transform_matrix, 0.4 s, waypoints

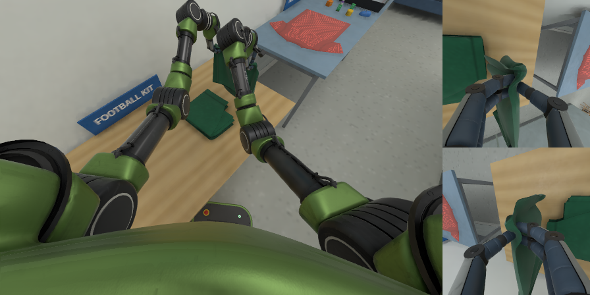R 773 -59 329, 34 -25 -91, -74 52 -42, 0, tips 0 -8 142, 12 7 145, -12 6 145. L 890 106 328, 34 -24 -91, 72 -56 42, 0, tips 0 7 142, 12 -9 145, -12 -11 144. Base. Camera 100 8 773, 45 5 -89, 11 -99 0
right matrix: -0.581 -0.741 0.337 0.773 -0.814 0.523 -0.252 -0.059 0.010 -0.420 -0.907 0.329; gripper: 0.000; thumb: 0.000 -0.008 0.142; index: 0.012 0.007 0.145; middle: -0.012 0.006 0.145
left matrix: 0.611 0.715 0.339 0.890 0.792 -0.561 -0.241 0.106 0.018 0.416 -0.909 0.328; gripper: 0.000; thumb: 0.000 0.007 0.142; index: 0.012 -0.009 0.145; middle: -0.012 -0.011 0.144
base: 0.000 0.000 0.000

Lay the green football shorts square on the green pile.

right matrix: -0.564 -0.744 0.358 0.798 -0.826 0.506 -0.249 -0.030 0.003 -0.436 -0.900 0.327; thumb: 0.000 0.017 0.127; index: 0.012 -0.013 0.134; middle: -0.012 -0.014 0.134
left matrix: 0.595 0.719 0.359 0.912 0.804 -0.542 -0.246 0.139 0.018 0.435 -0.900 0.326; thumb: 0.000 -0.015 0.129; index: 0.012 0.009 0.135; middle: -0.012 0.007 0.136
